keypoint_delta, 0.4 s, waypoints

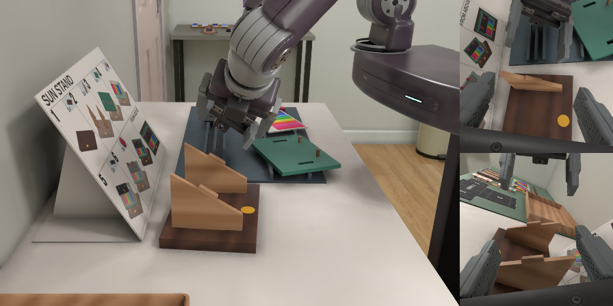R -3 311 883, -10 4 -99, -83 -55 6, 89. L 7 257 783, -15 68 72, 95 31 -9, 94. Base. Camera 443, 0 38 92, 100 -1 0

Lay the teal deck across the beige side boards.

R545463487447598538497534494 L501500500499500500499500500 B500500500
